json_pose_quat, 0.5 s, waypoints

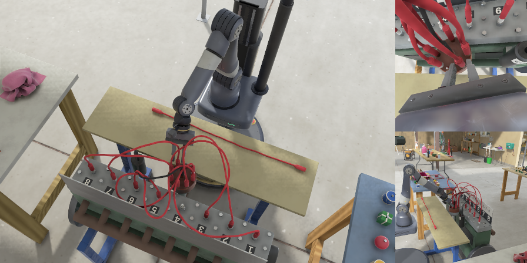R 529 -41 106, 62 16 -77, 25 -97 0, 27. Base. Camera 1100 217 1419, -47 -15 -87, -37 93 4
{"arm": {"position": [0.529, -0.041, 0.106], "rotation": [0.043, -0.933, -0.120, -0.336], "gripper": 0.027}, "base": [0.000, 0.000, 0.000]}

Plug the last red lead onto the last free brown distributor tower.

{"arm": {"position": [0.455, -0.067, 0.137], "rotation": [0.047, -0.942, -0.158, -0.292], "gripper": 0.055}}
